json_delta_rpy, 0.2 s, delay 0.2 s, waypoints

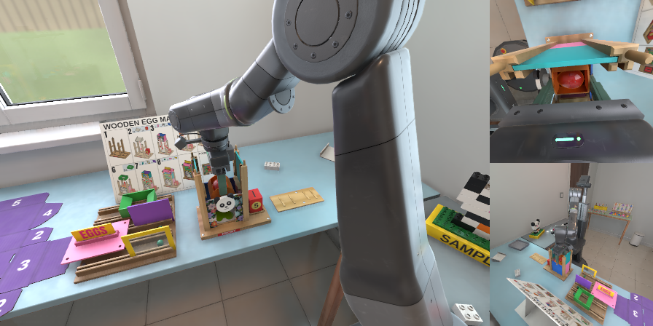R 537 175 905, 0 0 -100, 100 -1 0, 65. Base. Camera 21 242 1303, 81 -22 -54, -29 -96 -3

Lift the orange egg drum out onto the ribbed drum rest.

{"arm": {"position": {"x": 0.0, "y": 0.0, "z": 50.0}, "rotation": {"roll": 0.3, "pitch": 0.0, "yaw": -0.2}, "grip": 0.50}, "base": {"forward": 0.3, "left": -0.7, "turn_left": 0.0}}
